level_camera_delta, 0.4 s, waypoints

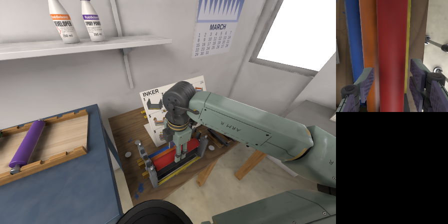R 30 401 247, 0 100 0, 52 0 -85, 49. Base. Head -15 39. Camera 1355, 0 64 77, 100 0 0

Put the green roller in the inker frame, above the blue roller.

R458443496500490500500 B501499500
